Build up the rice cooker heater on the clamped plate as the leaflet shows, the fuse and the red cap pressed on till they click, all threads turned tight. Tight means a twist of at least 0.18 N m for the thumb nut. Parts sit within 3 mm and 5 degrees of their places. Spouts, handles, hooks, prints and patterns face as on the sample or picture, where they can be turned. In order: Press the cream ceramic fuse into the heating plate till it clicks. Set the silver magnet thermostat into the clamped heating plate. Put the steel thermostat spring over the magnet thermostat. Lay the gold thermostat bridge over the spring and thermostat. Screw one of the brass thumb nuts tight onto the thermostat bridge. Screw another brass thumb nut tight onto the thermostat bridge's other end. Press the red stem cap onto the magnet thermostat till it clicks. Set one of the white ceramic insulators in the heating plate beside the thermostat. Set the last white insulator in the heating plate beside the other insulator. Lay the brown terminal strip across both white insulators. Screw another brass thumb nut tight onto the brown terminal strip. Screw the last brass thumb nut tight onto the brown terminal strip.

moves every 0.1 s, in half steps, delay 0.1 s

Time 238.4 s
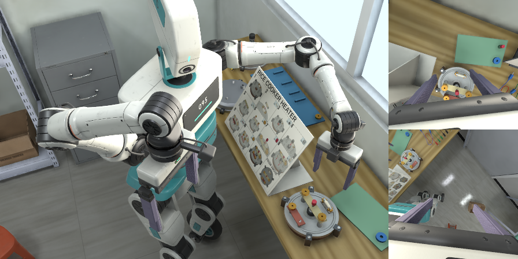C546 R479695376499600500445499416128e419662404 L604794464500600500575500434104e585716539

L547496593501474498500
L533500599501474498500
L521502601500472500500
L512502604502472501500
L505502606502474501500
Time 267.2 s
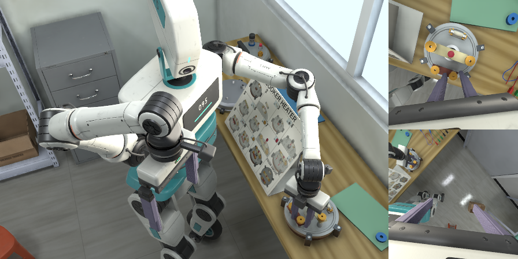C546 R479695376499600500445499416128e419662405 L571813432500600500586500449039e575727505

L500500500500388500500
L500500500500388500500
L500500500500388500500
L500500500500388500500
L500500500500388500500
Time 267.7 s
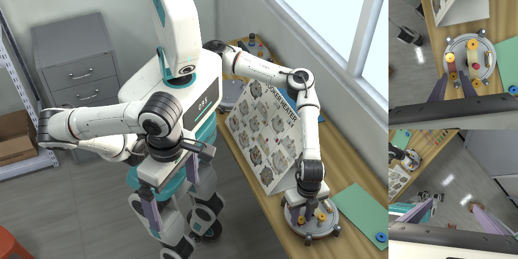C546 R479695376499600500445499416128e419662405 L571813432500600500587500550039e574726504

L500500500500388500500
L500500500500388500500e499488497
L500500500500388500500
L500498500500388500500
L500500500501388498500
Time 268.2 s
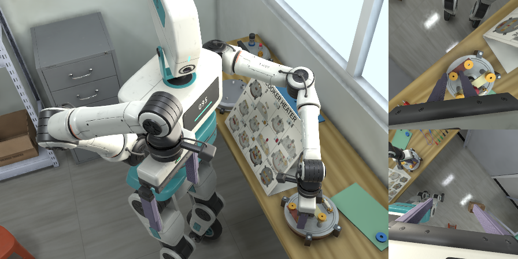C546 R479695376499600500445499416128e419662404 L571813432500600500499500600039e574724504

L500500500501388498500
L500500500500388500500
L500500500500396500500
L500500500500434500500
L500500500
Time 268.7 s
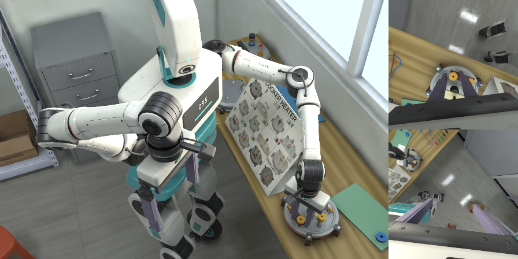C546 R479695376499600500445499416128e419662404 L571813432500600500416500554039e574723503

hold
hold
L500500500500500500481
hold
hold
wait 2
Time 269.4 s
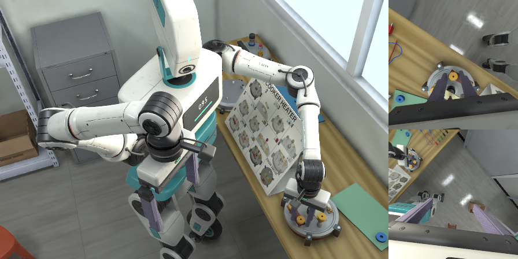C546 R479695376499600500445499416128e419662404 L571813432500600500414500551025e574723503

hold
L500500500500524500500
L500500500500566500494
L500500500500596500500
L500500500500604500500
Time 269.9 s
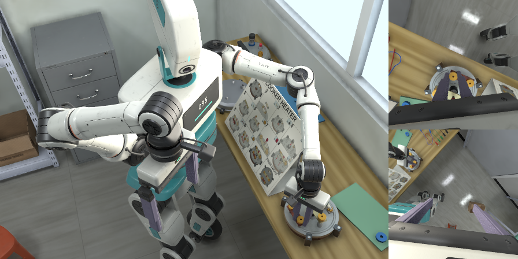C546 R479695376499600500445499416128e419662404 L571813432500600500435500576025e574724504

L500500500500606500500
L500500500500606500500
L500500500500606500500
L500500500500606500500
L500500500500606500500
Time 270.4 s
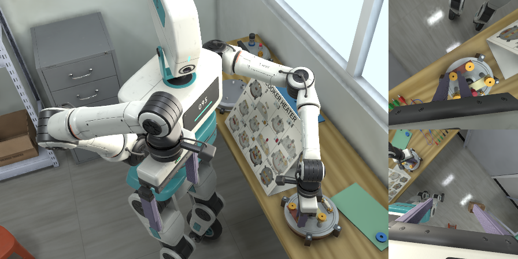C546 R479695376499600500445499416128e419662404 L571813432500600500528500596025e574725504

L500500500500604500500
L500500500500604500500
L500500500500606500500
L500500500500606500500
L500500500500606500500
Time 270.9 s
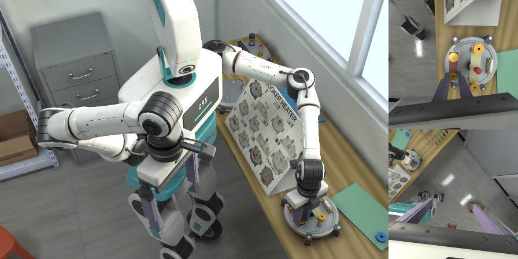C546 R479695376499600500445499416128e419662404 L571813432500600500596500529025e575727505

L500500500500606500500
L500500500500606500500
L500500500500606500500
L500500500500606500500
L500500500500606500500
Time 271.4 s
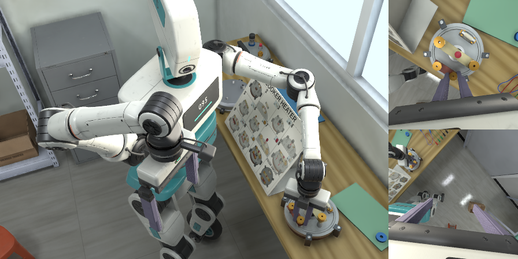C546 R479695376499600500445499416128e419662404 L572813432500600500576500435025e575728505

L500500500500606500500e499494497
L500500500500606500500
L500500500500606500500
L498500499500604500500
L498500499500604500500
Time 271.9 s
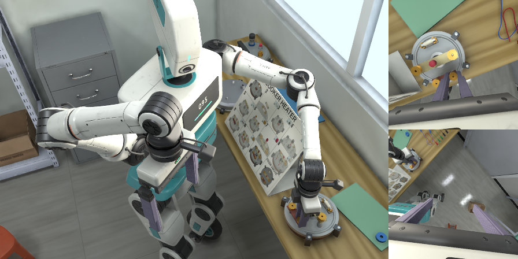C546 R479695376499600500445499416128e419661404 L572813432500600500487500401025e575728505

L498500499500606500500
L500500500500606500500
L500500500500606500500
L500500500500606500500
L500500500500582500500
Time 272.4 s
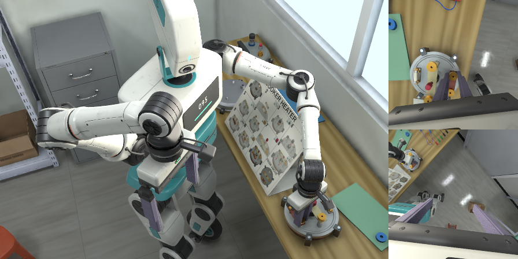C546 R479695376499600500445499416128e419661404 L571813432500600500410500457025e574729505

L499500502500540500500
hold
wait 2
L500500500500500500514
hold
hold
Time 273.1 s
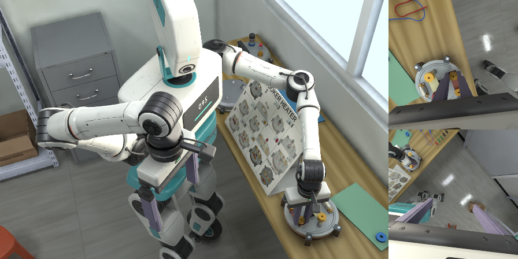C546 R479695376499600500445499416128e419661404 L571813432500600500401500484025e574729505

hold
hold
hold
L500500500500476500500
L500500500500434500500
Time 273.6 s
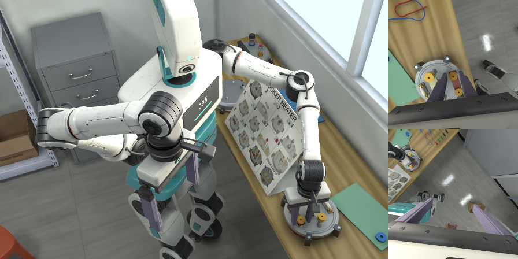C546 R479695376499600500445499416128e419661404 L571813432500600500403500477039e574729505

L500500500500406500500
L500500500500398500500
L500500500500396500500
L500500500500396500500
L500500500500396500500e501494503
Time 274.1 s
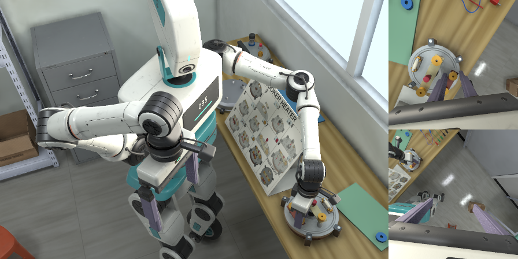C546 R479695376499600500445499416128e419661404 L571813432500600500461500408039e574729505

L500500500500396500500
L500498500500396500500
L500498500500396500500
L500500500500396500500
L500500500498396499500
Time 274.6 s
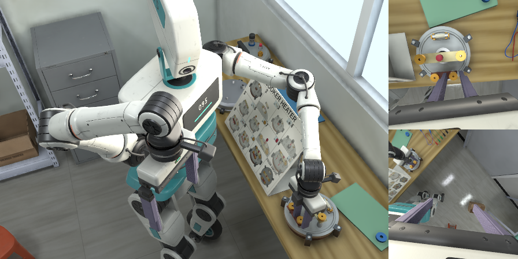C546 R479695376499600500445499416128e419662405 L571813432500600500555500417039e575728505

L500500500498396499500
L500500500500396500500
L500500500500396500500e498490495
L500500500500396500500
L500500500500396500500
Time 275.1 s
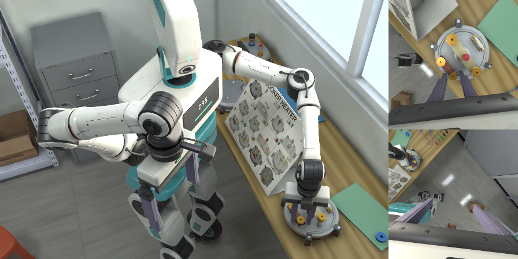C546 R479695376499600500445499416128e419661404 L572813432500600500600500500039e574726505

L500502500500396500500
L500500500500396500500
L500500500500396500500
L500500500500420500500
L500500500500462500500
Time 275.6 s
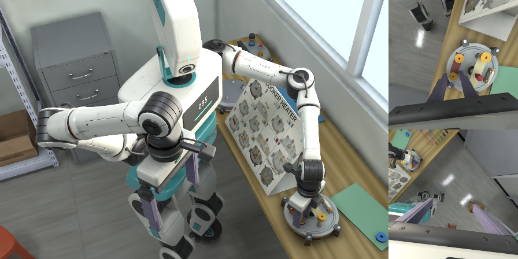C546 R479695376499600500445499416128e419661404 L571813432500600500561500579039e574726504

hold
hold
L500500500500500500481
hold
hold
hold
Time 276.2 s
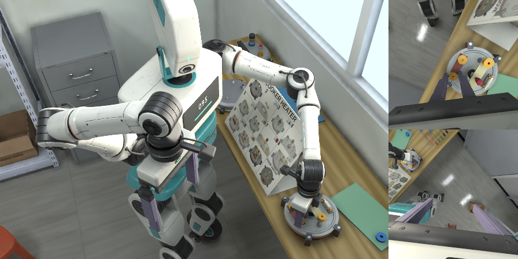C546 R479695376499600500445499416128e419661404 L571813432500600500558500582025e574726504

hold
hold
L500500500500508500494
L500500500500546500500
L500500500500586500500
L500500500500604500500
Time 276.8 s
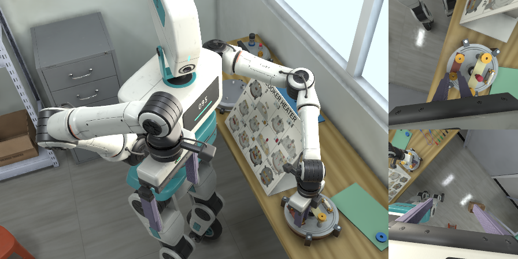C546 R479695376499600500445499416128e419661404 L571813432500600500581500558025e574726505

L500500500500606500500
L500500500500606500500
L500500500500608500500
L500500500500608500500
L500500500500608500500
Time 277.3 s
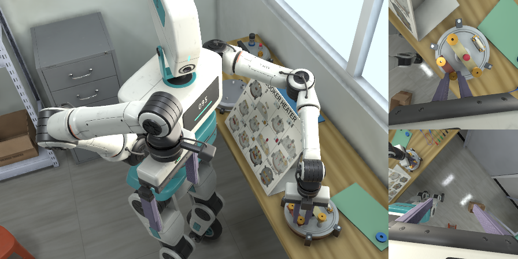C546 R479695376499600500445499416128e419661404 L571813432500600500592500462025e575727505

L500500500500608500500
L500500500500608500500
L500500500500608500500
L498500499500610500500
L498500499500610500500
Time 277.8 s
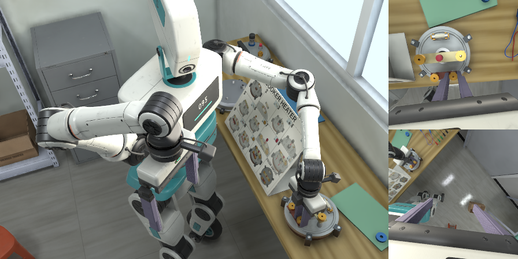C546 R479695376499600500445499416128e419661404 L572813432500600500518500402027e575728505

L500500500500604500500
L500500500500566500500
L500500500500526500500
hold
hold
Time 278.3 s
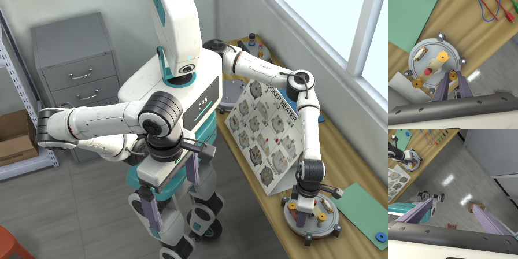C546 R479695376499600500445499416128e419661404 L571813432500600500469500405025e575729505

L500500500500500500511
hold
hold
hold
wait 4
L500488500500500500520
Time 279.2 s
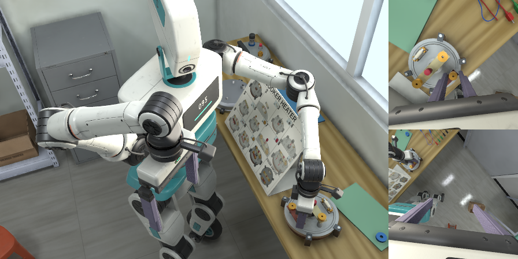C546 R479695376499600500445499416128e419661404 L571813432500600500469500405036e575729505

L500472500
L500446500
Re500502500 L500424500e503454503
L500416500
L500420500
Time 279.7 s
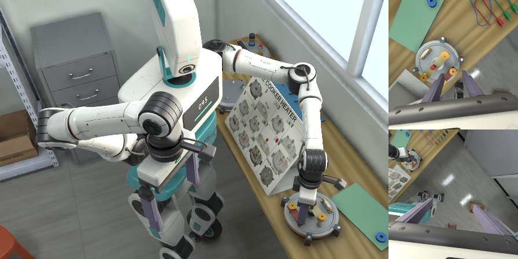C546 R479695376499600500445499416128e419662404 L571797432500600499469499405056e575720507

L500440500
L500462500
L500482500
hold
hold
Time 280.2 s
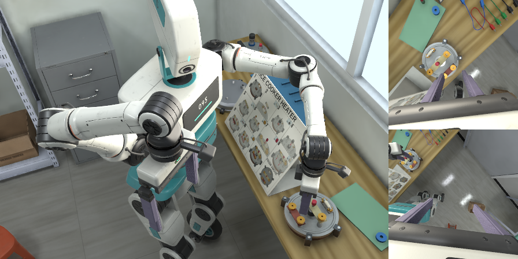C546 R479695376499600500445499416128e419662404 L571788432500600500469500405056e575715507

hold
hold
hold
hold
hold
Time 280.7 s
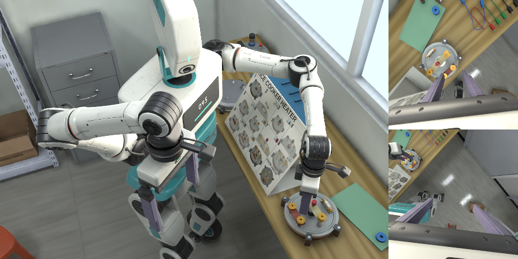C546 R479695376499600500445499416128e419662404 L571788432500600500469500405056e575715507

hold
hold
hold
hold
hold
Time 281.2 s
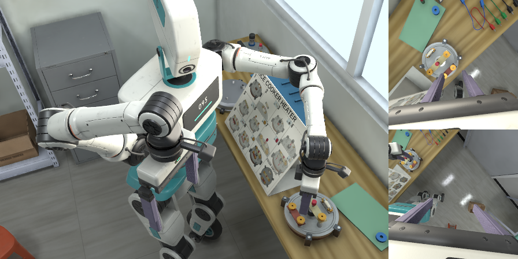C546 R479695376499600500445499416128e419662404 L571788432500600500469500405056e575715507

done
